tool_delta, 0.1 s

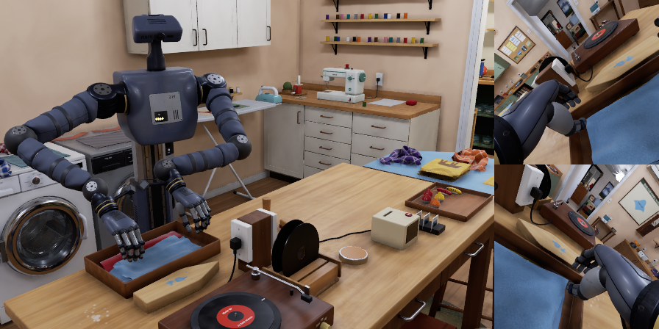R -334 639 1193, 18 97 -18, 70 -26 -67, 33, tips 15 23 124, 21 71 125, 4 71 125, -12 71 122, -28 73 109. L -181 639 1354, 19 97 -18, -70 26 67, 33, tips 15 -23 124, 21 -71 125, 4 -70 125, -12 -71 122, -27 -73 109. Base. Camera 734, -1 30 95, 100 2 0

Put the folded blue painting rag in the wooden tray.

R500500494500500500527t500483500i500516500m500516500r500516500l500517500 L498499494500500500529t500517501i500483500m500483501r500487500l500483500 B500500500
